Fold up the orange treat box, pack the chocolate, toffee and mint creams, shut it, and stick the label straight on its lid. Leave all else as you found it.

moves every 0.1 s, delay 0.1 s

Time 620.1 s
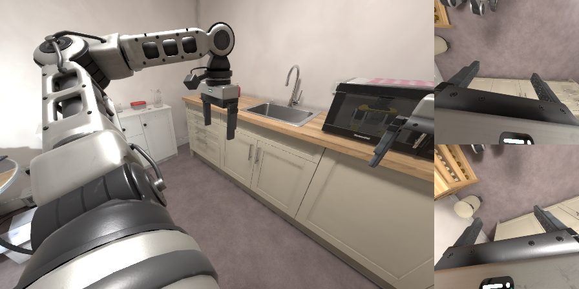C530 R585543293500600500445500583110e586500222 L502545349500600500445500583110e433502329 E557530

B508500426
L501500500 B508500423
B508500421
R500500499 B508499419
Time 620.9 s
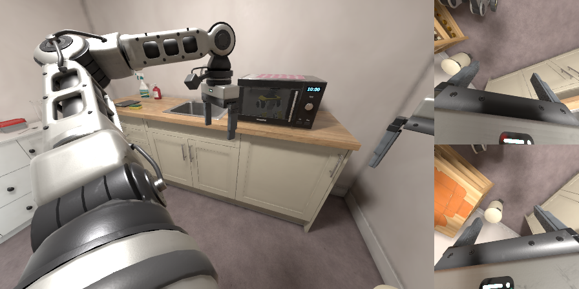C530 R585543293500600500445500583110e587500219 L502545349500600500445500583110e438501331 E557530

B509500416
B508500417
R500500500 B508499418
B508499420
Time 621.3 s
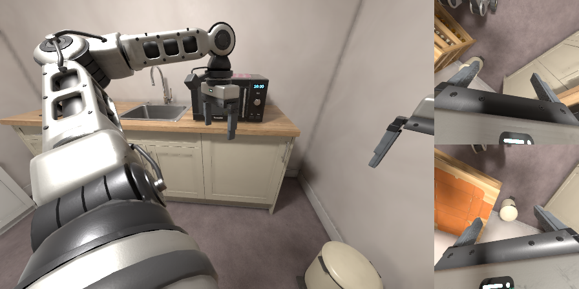C530 R585543293500600500445500583110e587500219 L502545349500600500445500583110e437501331 E557530

B509499423
B508500425
B507500428
B507500432
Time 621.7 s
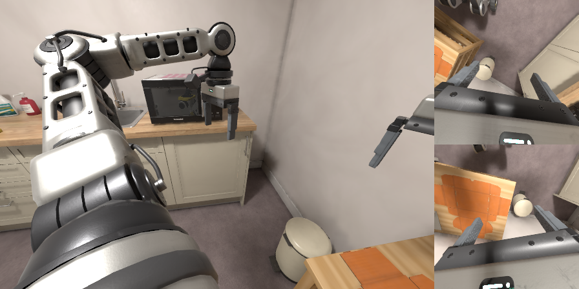C530 R585543293500600500445500583110e586500219 L502545349500600500445500583110e437501330 E557530

B507499436
R500500501 L500500500 B506499441
B506500445
B505500450
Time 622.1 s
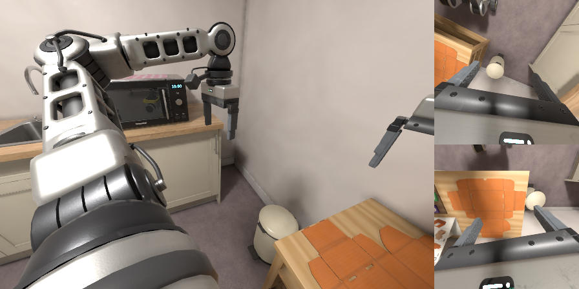C530 R585543293500600500445500583110e586500220 L502545349500600500445500583110e436501330 E557530

L499500501 B505500456
L499500500 B504500462
B503500468
B503500474
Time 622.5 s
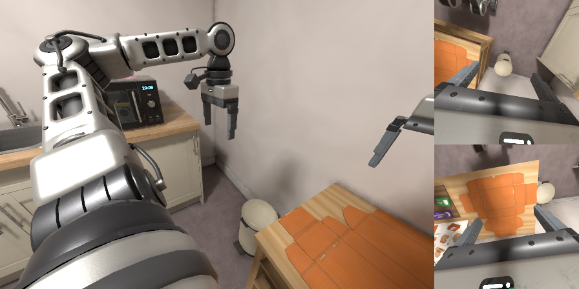C530 R585543293500600500445500583110e586500222 L502545349500600500445500583110e433502329 E557530

R499500500 B502500480
B501500486
R499500501 L499500500 B501500493
hold
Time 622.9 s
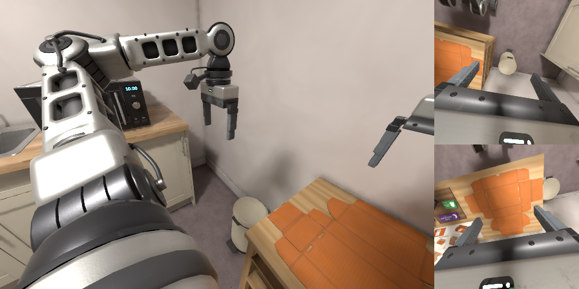C530 R585543293500600500445500583110e586500222 L501545349500600500445500583110e433502329 E557530

hold
hold
hold
hold
E498500
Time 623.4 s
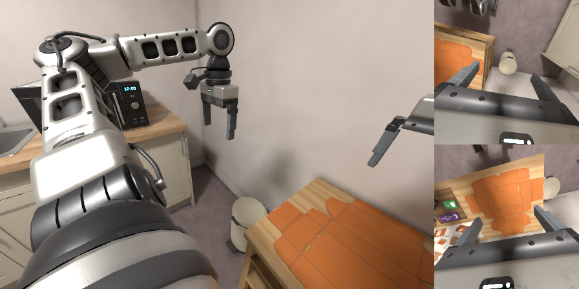C530 R585543293500600500445500583110e586500222 L501545349500600500445500583110e433502329 E557530

E485504
E459512
E426521
E394530
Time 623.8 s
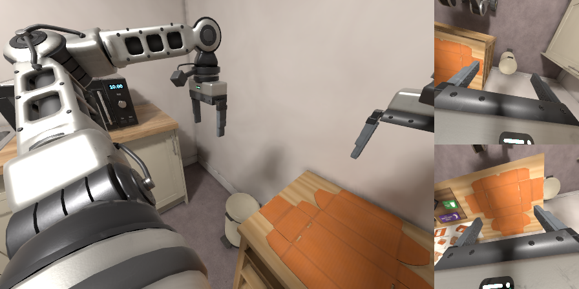C532 R574542305500600500434500575110e586499235 L484544348500600500434500575110e419501318 E548532

E369536
E354540
E350541
E357540
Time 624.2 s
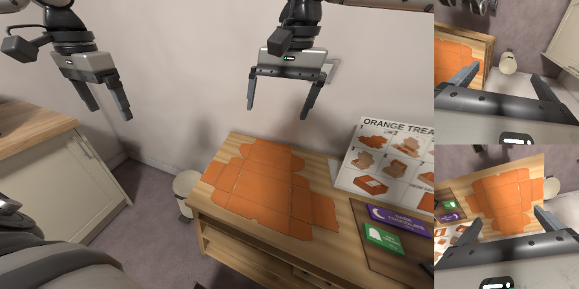C542 R518538334500600500403500524110e567495283 L419540319500600500403500524110e382497258 E514542

E376535
E403527
E438517
hold
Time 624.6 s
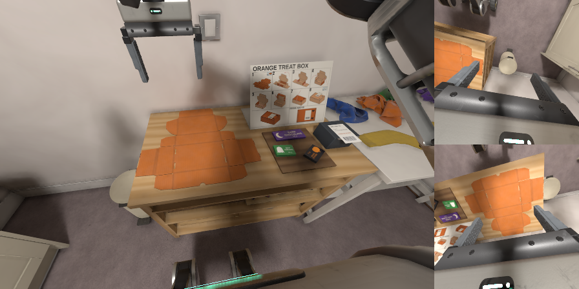C549 R469536332500600500402500478110e536493308 L387538274500600500402500478110e382495203 E487549

hold
hold
hold
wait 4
R497501499500501501500
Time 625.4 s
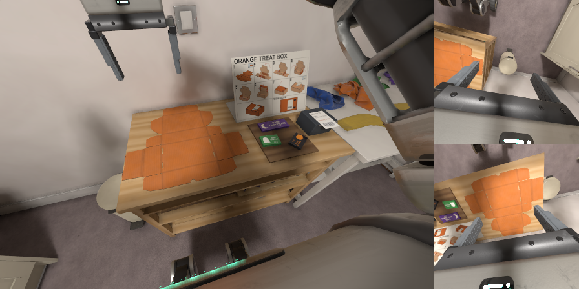C550 R464535331500600500403500474110e532493310 L386537269500600500403500474110e383495198 E485550

R494502497499503503500
R490502495498505505500
R487502494497506507500e502500501
R483503493496508509500e502499500
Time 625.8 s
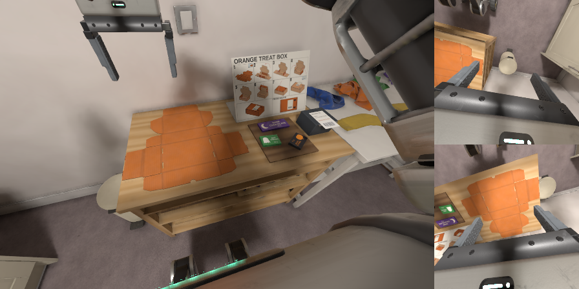C550 R460537329493600497402492480110e533493310 L386537269500600500403500474110e383495198 E485550

R479503491495511511500e503500501
R476502488494513512500e503502502
R473501486492514514500e504502502
R471499484489516515500e504502502
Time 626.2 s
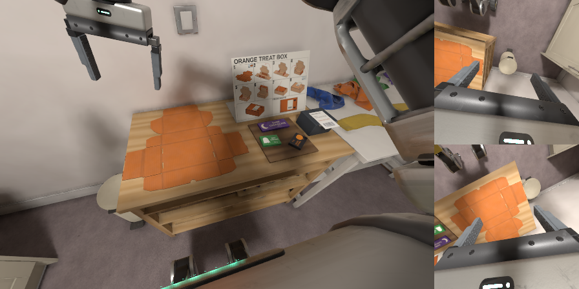C550 R452537325477597492403477497110e533493311 L386538269500600500403500474110e383495198 E485550

R470496483486518516500e504502503
R468493482483520516500e505503503
R467491482480522517500e505503503
R467487482477523517500e505503503
